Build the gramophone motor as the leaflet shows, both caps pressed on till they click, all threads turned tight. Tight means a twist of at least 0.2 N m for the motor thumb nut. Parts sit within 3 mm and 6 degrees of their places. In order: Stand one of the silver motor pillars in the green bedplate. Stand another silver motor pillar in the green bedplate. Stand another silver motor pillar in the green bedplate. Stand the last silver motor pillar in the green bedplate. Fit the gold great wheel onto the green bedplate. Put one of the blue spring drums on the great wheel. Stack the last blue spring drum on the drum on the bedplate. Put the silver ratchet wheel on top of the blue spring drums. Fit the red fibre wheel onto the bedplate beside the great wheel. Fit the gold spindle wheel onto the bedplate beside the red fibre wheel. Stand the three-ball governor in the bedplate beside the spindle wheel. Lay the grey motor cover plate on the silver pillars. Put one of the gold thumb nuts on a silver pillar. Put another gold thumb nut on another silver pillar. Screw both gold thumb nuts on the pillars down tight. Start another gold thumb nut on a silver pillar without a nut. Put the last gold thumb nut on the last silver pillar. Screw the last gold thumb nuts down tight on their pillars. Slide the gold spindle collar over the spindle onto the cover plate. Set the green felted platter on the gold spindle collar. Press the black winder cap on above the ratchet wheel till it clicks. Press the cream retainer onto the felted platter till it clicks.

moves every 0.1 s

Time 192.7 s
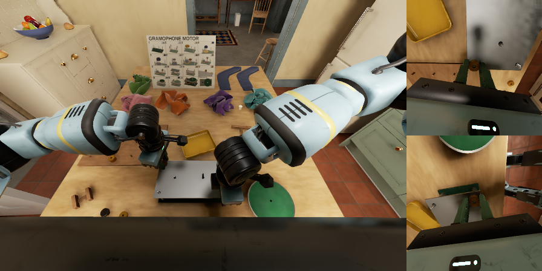C551 R517613284500600500497500400024e583523301 L466615309500600500472500404025e391559291 E500552

R500500500501550500500 L500500500500550500500e500492503
R500500500501554500500 L500500500500555500500
R500500500501555500500 L500500500500555501500
R500500500501555500500e500502500 L500500500500555501500
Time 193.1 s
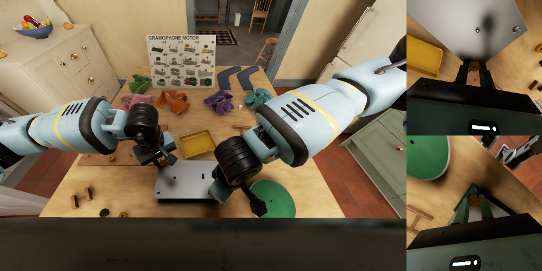C551 R517613283500600500425500434024e584523301 L466614308500600500411500455025e390556292 E500552

R500500500501555500500 L500500500500555501500
R500500500501555500500 L500500500500555501500
R500500500500555500500e502504501 L500500500499555501500
R500500500500555500500 L500500500499555501500e501494503
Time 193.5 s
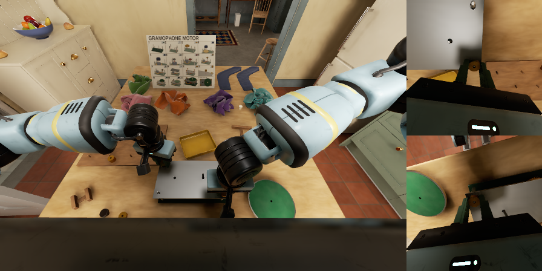C551 R517612283500600500401500511024e584524300 L466614308501600500407501536025e390553292 E500552

R500500500501555500500 L500500500500555501500
R500500500501555500500 L501500500500555501500
R500500500500556500500 L501500500500555501500e501494502
R500500500500555500500 L501500500500555501500
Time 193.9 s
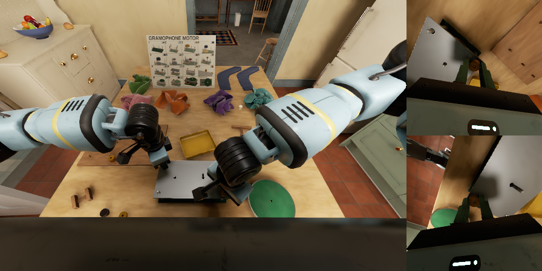C551 R517613283500600500442500581024e585527301 L466614308500600499463501593025e390551293 E500552

R500500500500555500500e501502500 L501500500501555501500
R500500500501555500500 L501500500501555501500
R501500500501555500500 L501500500500555500500e502492502
R501500500501555500500 L501500500500555500500
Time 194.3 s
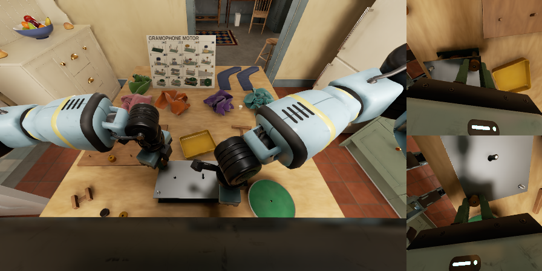C551 R517613284500600500520500598024e586528301 L466614308500600500544500590025e391549293 E500552

R501500500501555500500e501503500 L501500500500555500500
R500500500501555500500 L501500500500555501500
R500500500501555500500 L501500500500555501500
R500500500500555500500e501504500 L501500500500555501500
